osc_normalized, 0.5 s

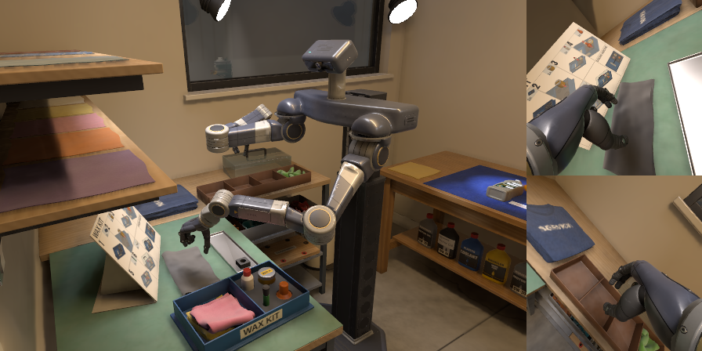R 152 -518 1057, 3 -9 -100, 29 -95 9, 36, tips 15 21 124, 24 72 125, 6 72 125, -10 40 66, -21 39 59. L 578 -79 907, 5 -9 -99, -46 88 -10, 66, tips 15 -6 124, 24 -87 126, 6 -87 125, -10 -40 66, -21 -39 60. Base. Camera 955 988 1576, -49 -80 -35, -85 53 -3

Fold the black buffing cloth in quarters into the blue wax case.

[-0.538, -0.114, 0.010, 0.046, 0.009, -0.303, 0.26, 0.000, 0.000, 0.000, 0.000, 0.000, 0.000, 0.000, 0.000, 0.000, 0.000, 0.000, 0.000, 0.000, 0.000, 0.000, 0.041, -0.086, -0.003, 0.040, 0.010, -0.289, -0.36, 0.000, 0.000, 0.000, 0.000, 0.000, 0.000, 0.000, 0.000, 0.000, 0.000, 0.000, 0.000, 0.000, 0.000, 0.000, 0.000, 0.000, 0.000]
